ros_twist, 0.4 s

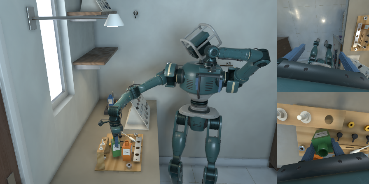R 570 -439 914, 0 0 -100, -82 -57 0, 49. L 412 68 1260, 0 0 -100, 0 -100 0, 110. Base. Camera 1693 107 1683, -89 -31 -34, -33 94 -1

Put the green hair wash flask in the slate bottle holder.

right_twist: {linear: {x: -0.199, y: -0.063, z: 0.145}, angular: {x: 0.00, y: -0.01, z: -0.15}}
right_gripper: {position: 0.040}
left_twist: {linear: {x: 0.000, y: 0.000, z: 0.000}, angular: {x: 0.00, y: 0.00, z: 0.00}}
left_gripper: {position: 0.110}
cmd_vel: {linear: {x: 0.000, y: 0.000}, angular: {z: 0.000}}
